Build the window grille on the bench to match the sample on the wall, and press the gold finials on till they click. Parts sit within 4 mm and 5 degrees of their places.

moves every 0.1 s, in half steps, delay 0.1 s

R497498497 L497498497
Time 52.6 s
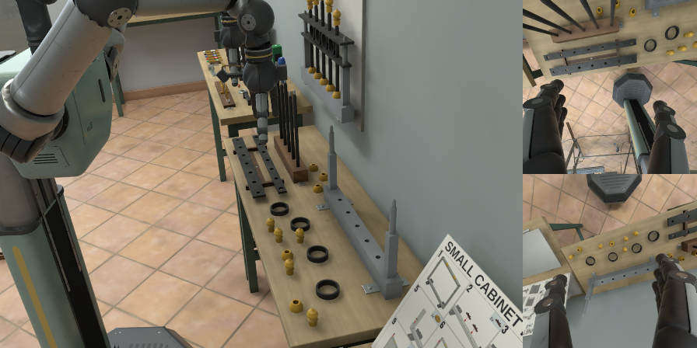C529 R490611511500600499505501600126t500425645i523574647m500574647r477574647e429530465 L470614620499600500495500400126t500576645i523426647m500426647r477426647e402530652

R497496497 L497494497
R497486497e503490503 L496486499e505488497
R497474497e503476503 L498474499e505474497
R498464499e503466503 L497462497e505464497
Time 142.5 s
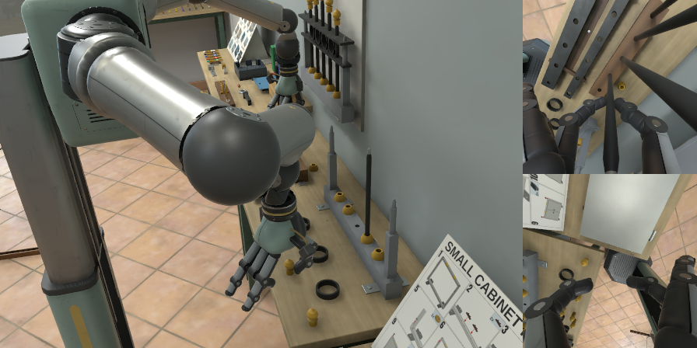C529 R495654428500600500416500445044t500468629i523596635m500530631r477602629e484556362 L510659633500600500576500566008t500515645i523397629m500489647r477401633e446550626

Lt500470482i500507506m500541469r500505504
Lt500470482i500508506m500542469r500506504
Li500506504r500506504
Lr500505503
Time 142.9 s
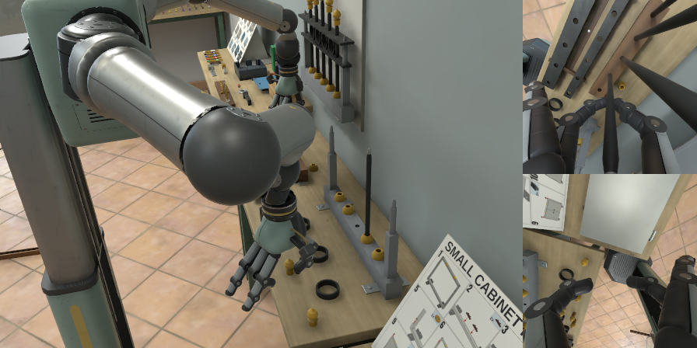C529 R495654428500600500416500445044t500468629i523596635m500530631r477602629e484556362 L510659633500600500576500565004t500512644i523408638m500490646r477409638e446550626

Li500505503r500507504
Li500506504r500507504
Li500507504r500507504
Lr500506503
L496498501
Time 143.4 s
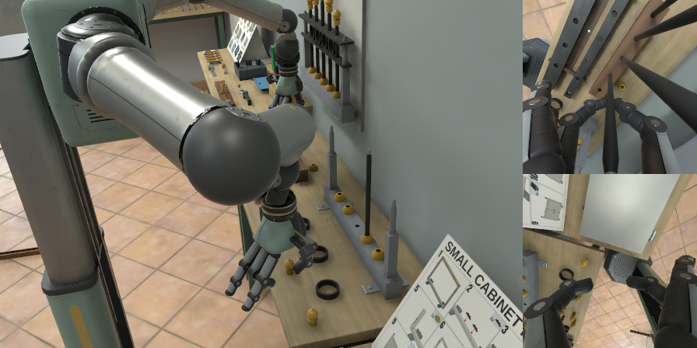C529 R495654428500600500416500445044t500468629i523596635m500530631r477602629e484556362 L510659633500600500576500565004t500512644i523414642m500490646r477416642e446550626

L496488501i500502501r500503501
L498472499t500473484i500503501m500539472r500504501
L499452497t500472483m500540471r500503501
L499434497t500471482m500542469
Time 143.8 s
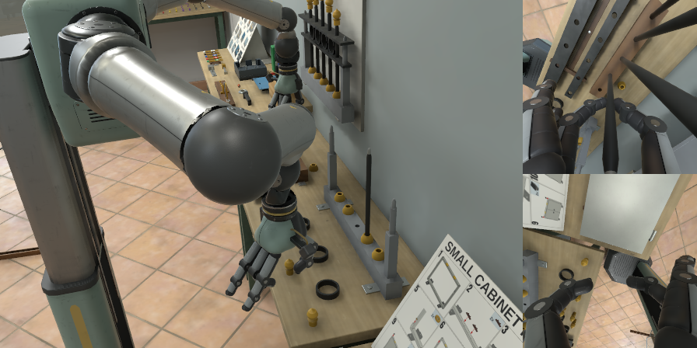C529 R496654428500600500416500445044t500468629i523596635m500530631r477602629e484556361 L510657634500600499576500566004t500512644i523418644m500490646r477421644e445549627

L499410497i500503501
L497394495
L493390483500496500500
L485398468500490500500e480454502
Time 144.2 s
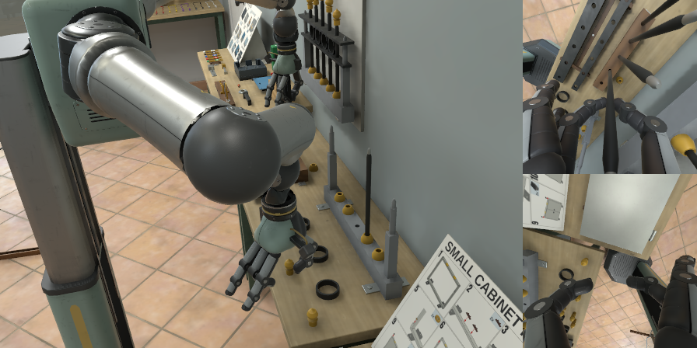C529 R495654428500600500417500445044t500468629i523596635m500530631r477602629e484556361 L510639633500600500576500566004t500512644i523422645m500490646r477423645e440542628

L479408447500484500500e484448499
L473424431499478502500e484452497
L482450423499472502500e500466494
L496472424500466500500e516470488
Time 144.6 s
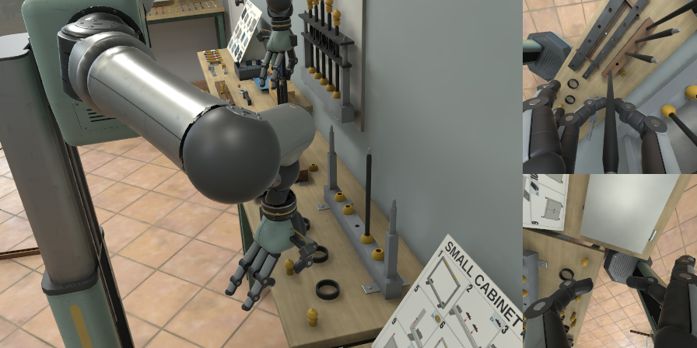C529 R495654428500600499416500445044t500468629i523596635m500530631r477602629e484556362 L506620623500600500567500574004t500512644i523423645m500490646r477423645e434532629

L508492427500462500500e530478484
L512506435499462502500e536490484
L515510438497464501500e538498485
L516508436498464499500e539496483
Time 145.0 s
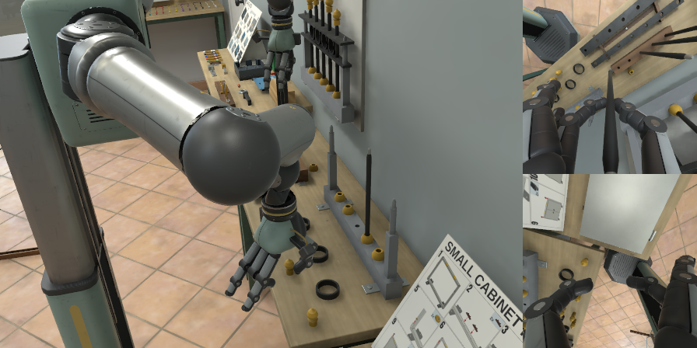C529 R495654428500600500417500445044t500468629i523596635m500530631r477602629e484556362 L507618608500600501545500589004t500512644i523423645m500490646r477423645e439528626

L511510436500464500500
L513508437500464500500
L513510437498462499500
L515510438499462497500
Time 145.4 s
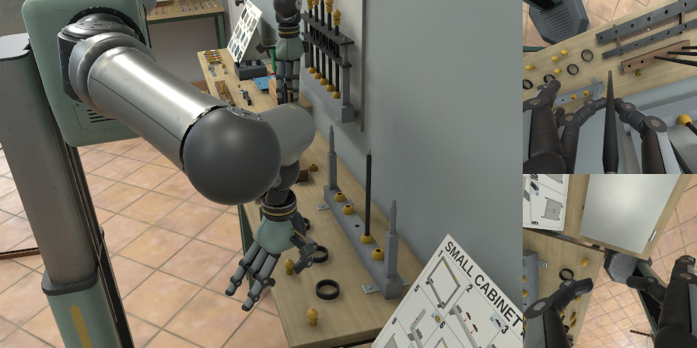C529 R495654428500600500417500445044t500468629i523596635m500530631r477602629e484556362 L511620594499600500518500598004t500512644i523423645m500490646r477423645e447528623

L516512434500464500500
L521516433500466500500
L527526433498472499500e558508461
L532536437498480499500
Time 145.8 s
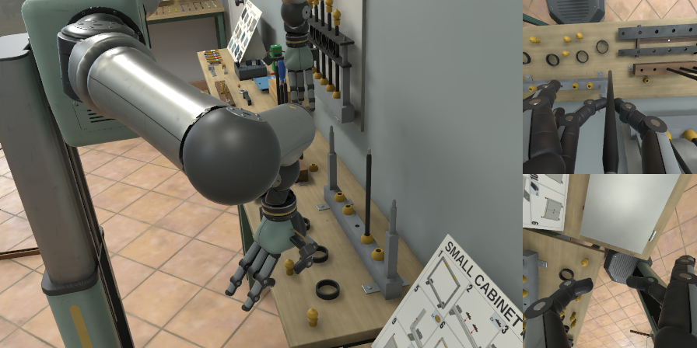C529 R495654428500600500416500445044t500468629i523596635m500530631r477602629e484556362 L515624580500600500490500600004t500512644i523423645m500490646r477423645e457529617

L534542445
L534542452500496500500
L528532465
L518522476
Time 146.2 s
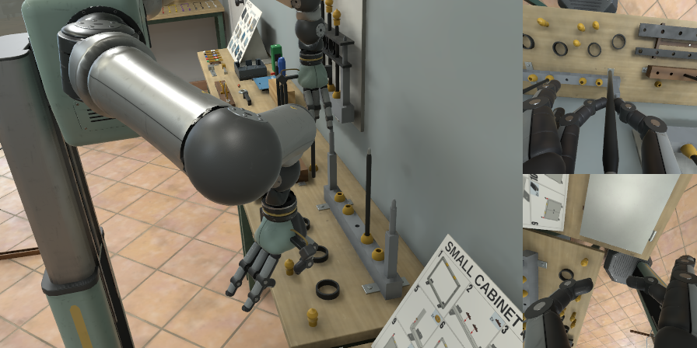C529 R496654428500600500416500445044t500468629i523596635m500530631r477602629e484556362 L523633567499600500481500598004t500512644i523423645m500490646r477423645e469533608

L507510490
L499500497
hold
hold
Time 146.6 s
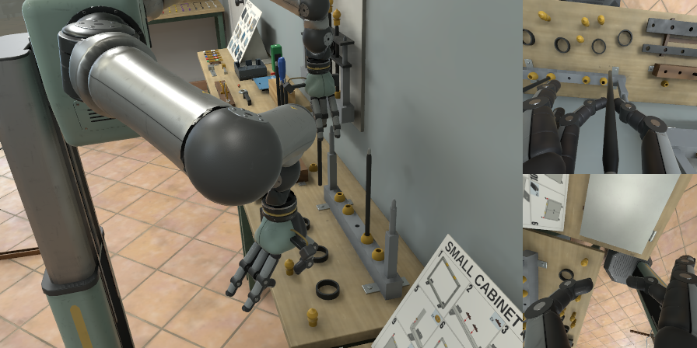C529 R495654428500600500417500445044t500468629i523596635m500530631r477602629e484556361 L526637564499600500481500598004t500512644i523423645m500490646r477423645e473535605

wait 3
L497496501
hold
hold
L497498501
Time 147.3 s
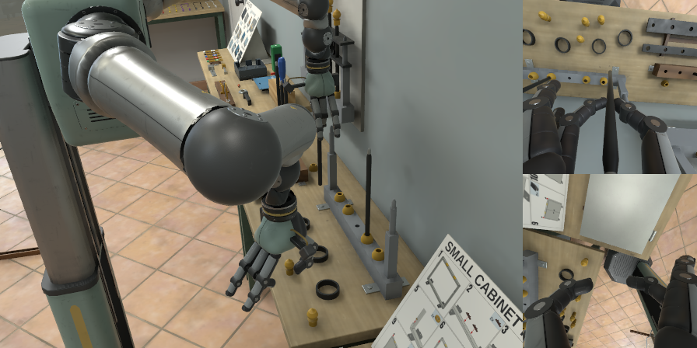C529 R495654428500600500417500445044t500468629i523596635m500530631r477602629e484556362 L526636564500600500481500598004t500512644i523423645m500490646r477423645e473535606

hold
L510498495
L531496482
L546498481
L552502487499500497500
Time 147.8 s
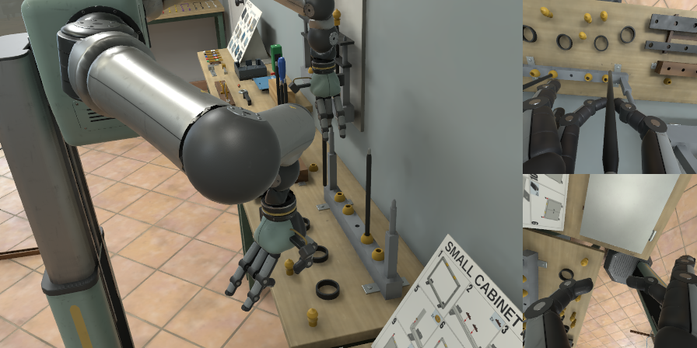C529 R495654428500600500416500445044t500468629i523596635m500530631r477602629e484556362 L533637562499600500481500598004t500512644i523423645m500490646r477423645e477536601

L543508497
L524514503
L509518505
L499516502e507506490
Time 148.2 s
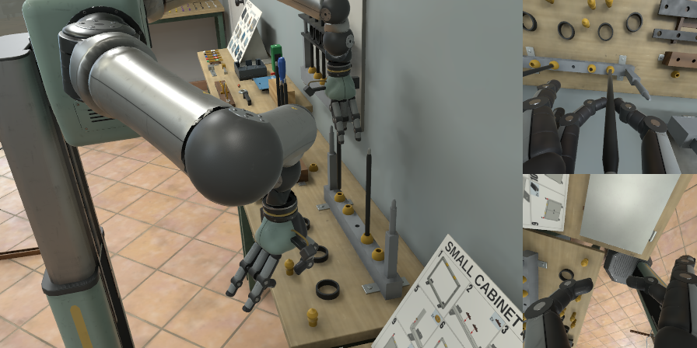C529 R496655428500600500417500445044t500468629i523596635m500530631r477602629e484556362 L539640561500600499481501598004t500512644i523423645m500490646r477423645e480538597

L497510501
hold
hold
hold
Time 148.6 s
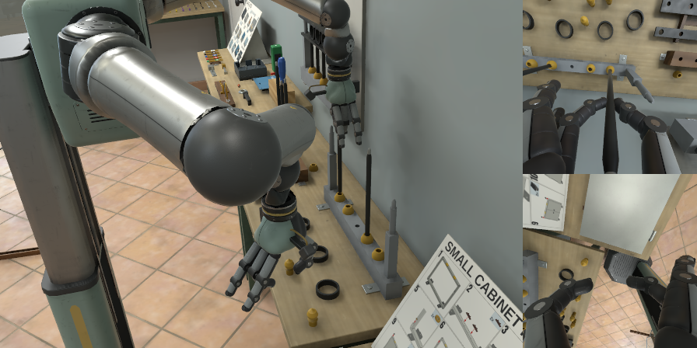C529 R496654428500600500416500445044t500468629i523596635m500530631r477602629e484556361 L540642561500600499481501598004t500512644i523423645m500490646r477423645e481539596

hold
hold
L496496501
hold
L496496501
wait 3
L497500503
L495504503
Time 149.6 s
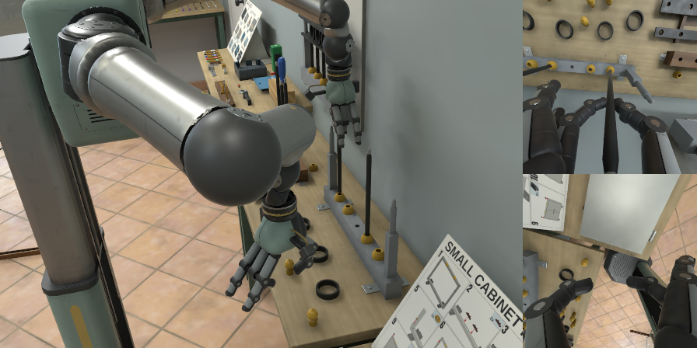C529 R496654428500600500416500445044t500468629i523596635m500530631r477602629e484556361 L539642561500600499481501598004t500512644i523423645m500490646r477423645e481538596

L495510503
L497510501
L497506501
hold
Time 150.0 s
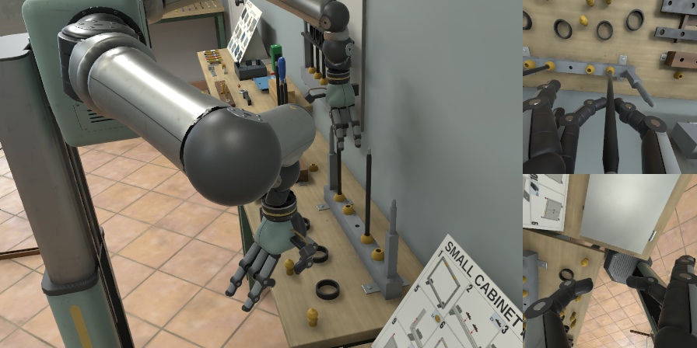C529 R495654428500600500416500445044t500468629i523596635m500530631r477602629e484556361 L539644562500600499481501598004t500512644i523423645m500490646r477423645e481540596

hold
hold
L499502497
L499508496499500502500
L497512497
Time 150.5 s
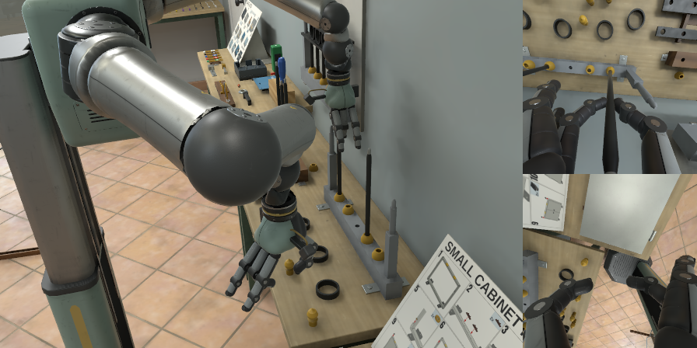C529 R495654428500600500417500445044t500468629i523596635m500530631r477602629e484556361 L539645561500600499481501598004t500512644i523423645m500490646r477423645e481541596

L496512499
L498512499
L497512501
hold
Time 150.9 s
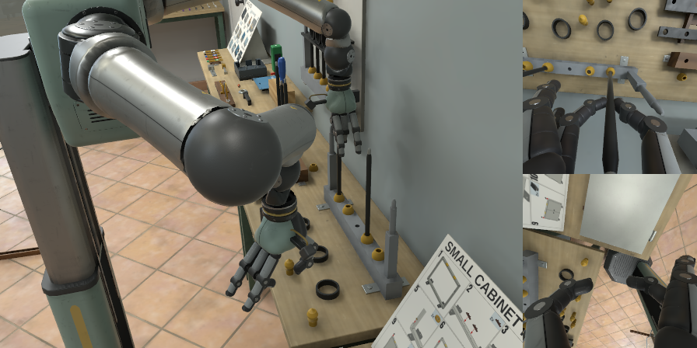C529 R496654428500600500416500445044t500468629i523596635m500530631r477602629e484556361 L539648561500600499481501598004t500512644i523423645m500490646r477423645e482542595

L496504501
hold
hold
L496494501
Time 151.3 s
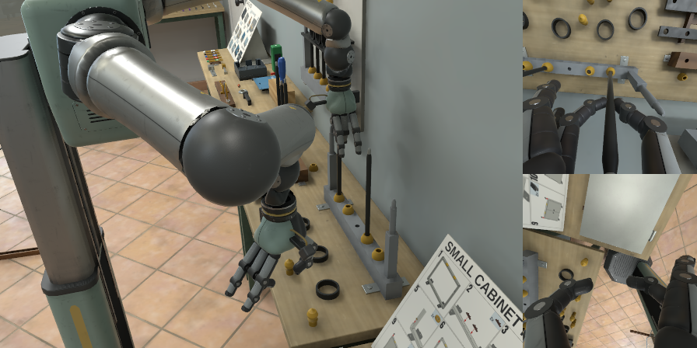C529 R495654428500600500416500445044t500468629i523596635m500530631r477602629e484556362 L540648561500600499481501598004t500512644i523423645m500490646r477423645e482543595

L495486503
L497486501
hold
hold
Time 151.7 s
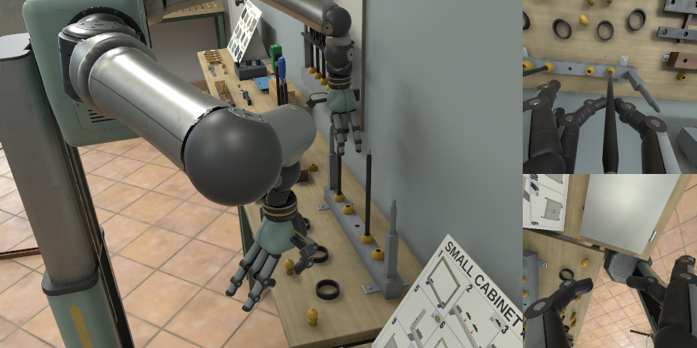C529 R496654428500600500417500445044t500468629i523596635m500530631r477602629e484556361 L539647561499600499481501598004t500512644i523423645m500490646r477423645e482542595

hold
L500498500
L502500501
L500502500
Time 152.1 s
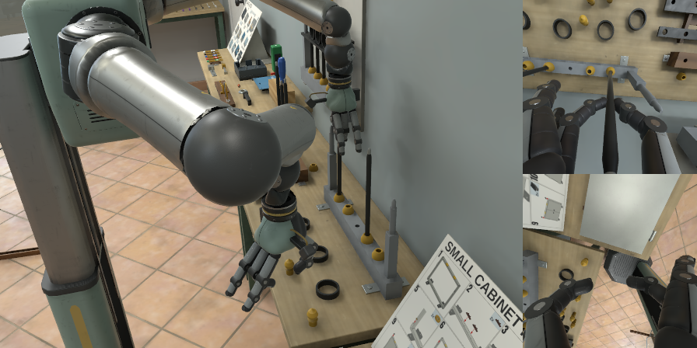C529 R495654428500600500416500445044t500468629i523596635m500530631r477602629e484556361 L540647561500600499481501598004t500512644i523423645m500490646r477423645e482542595

L497504501
L497506501
L497506501
L497504501
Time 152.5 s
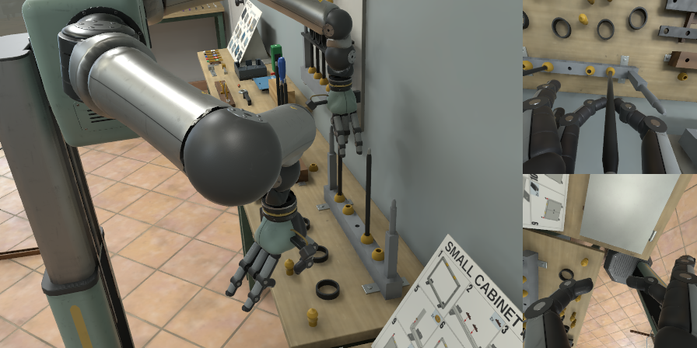C529 R496654428500600500416500445044t500468629i523596635m500530631r477602629e484556361 L540649561499600499481501598004t500512644i523423645m500490646r477423645e482543594

hold
hold
hold
L496514501
L496530501
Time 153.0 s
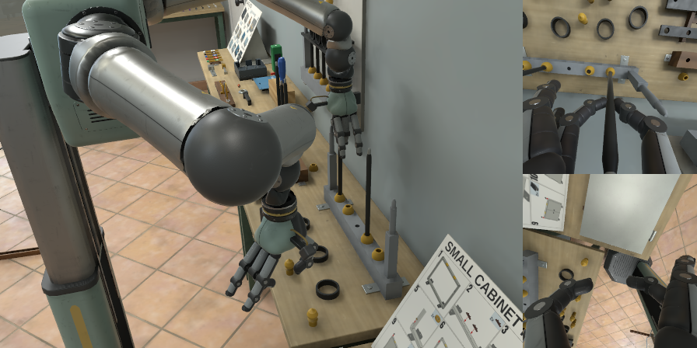C529 R496654428500600500416500445044t500468629i523596635m500530631r477602629e484556361 L540649561500600499481501598004t500512644i523423645m500490646r477423645e482543594

L496536501
L496534501
L496528501
L496520501
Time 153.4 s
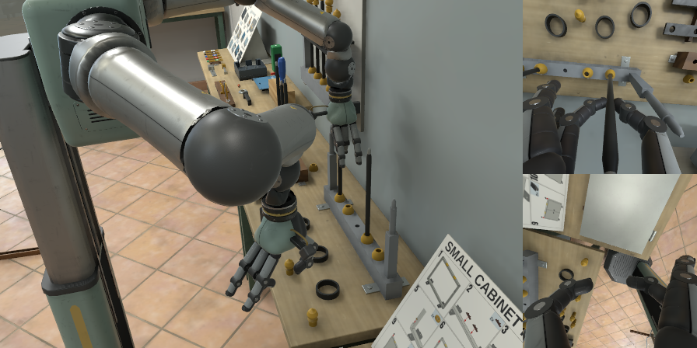C529 R496654428500600500416500445044t500468629i523596635m500530631r477602629e484556361 L540657561500600499481501598004t500512644i523423645m500490646r477423645e483548593

L496508501
hold
hold
hold
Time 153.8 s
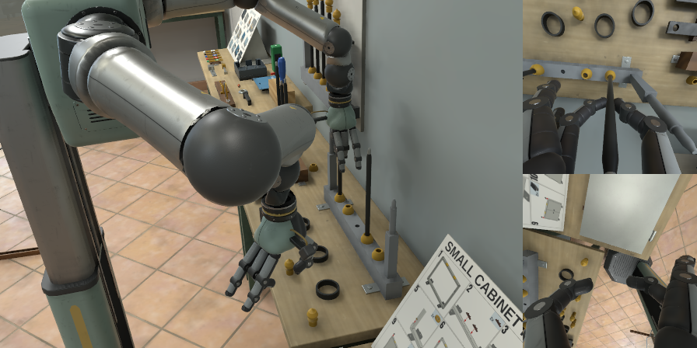C529 R495654428500600500416500445044t500468629i523596635m500530631r477602629e484556361 L540660561500600499481501598004t500512644i523423645m500490646r477423645e483550593

L497498501
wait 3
Lt500482491m500528484
Lt500497499m500505498
Lt500501500m500499500
L497500501
Lt500500499
Lt500500499m500500499
Lt500503499m500497499
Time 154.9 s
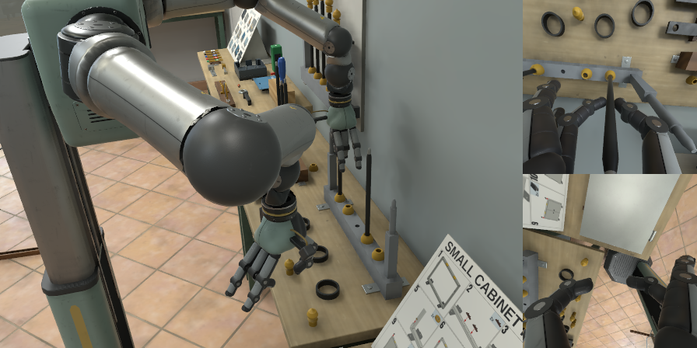C529 R495654428500600500416500445044t500468629i523596635m500530631r477602629e484556361 L540659561500600499481501598009t500515645i523423645m500488647r477423645e483550593

Lt500509500i500489494m500491500r500489494
Lt500511500i500483491m500490500r500486492
Lt500507501i500485492m500493501r500482490
Lt500502500i500487491r500485491
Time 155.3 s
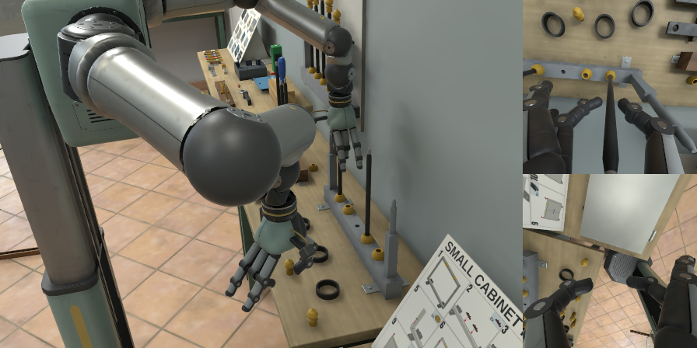C529 R495654428500600500416500445044t500468629i523596635m500530631r477602629e484556361 L540659561500600499481501598025t500523644i523411639m500480646r477413640e483550593

Li500490492r500490493
Lt500499500r500494495
Li500495496
Li500497498r500496496
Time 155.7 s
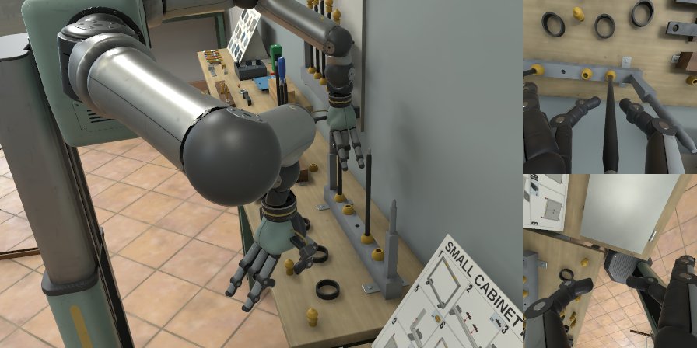C529 R495654428500600500416500445044t500468629i523596635m500530631r477602629e484556361 L540659561500600499481501598027t500523644i523399631m500478647r477401632e483550593

Lr500498498
L497492501r500498498
L497472501r500497497
L497450501i500499499
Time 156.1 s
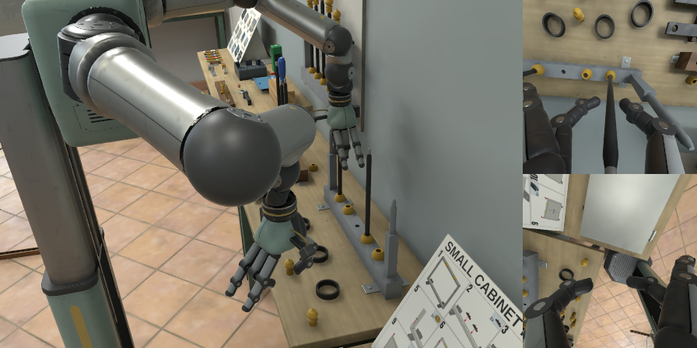C529 R496654428500600500417500445044t500468629i523596635m500530631r477602629e484556361 L540658561499600499481501598027t500523645i523398630m500478647r477400631e483550593

L496428501
L496418501
L497416501
L497424501e497456497
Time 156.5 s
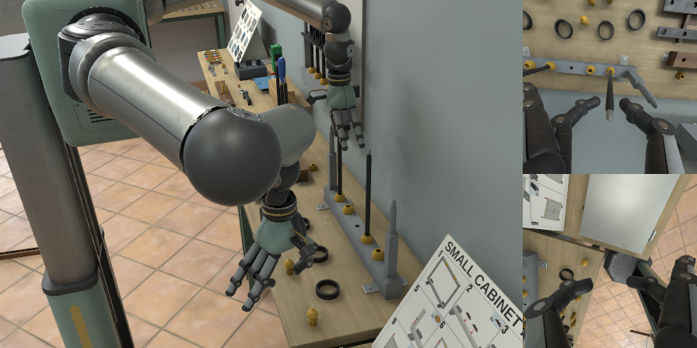C529 R495654428500600500417500445044t500468629i523596635m500530631r477602629e484556361 L539643561500600499481501598027t500523645i523399630m500478647r477400631e481542596

L497442501
L498462499
L497484501
hold
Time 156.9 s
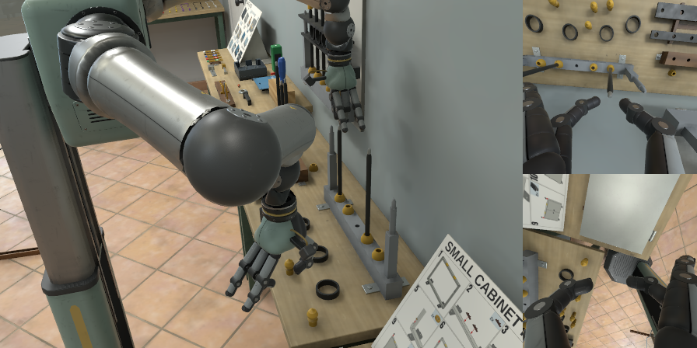C529 R495654428500600500416500445044t500468629i523596635m500530631r477602629e484556361 L540632561500600499481501598027t500523645i523399630m500478647r477400631e480534597

hold
hold
Lt500505502m500495501
Lt500521505m500480504
Lt500538504m500462503
